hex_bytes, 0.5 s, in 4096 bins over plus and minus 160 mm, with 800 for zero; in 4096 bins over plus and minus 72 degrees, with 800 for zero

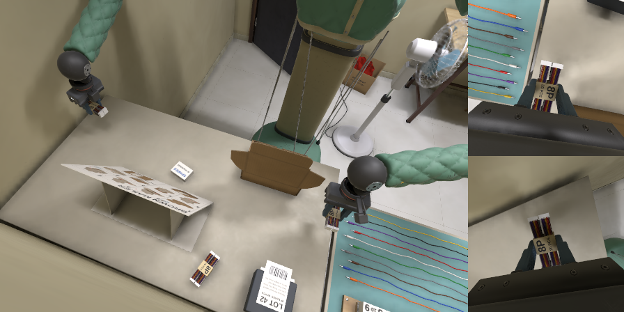R -502 727 664, -15 98 9, 47 0 88, 37. L 348 727 256, -5 98 -17, -95 1 31, 37. Base. Camera 1641, 4 84 53, 100 -5 0

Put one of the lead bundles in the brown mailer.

8048167EB800800800B517F57F37F1800800800B50800800800
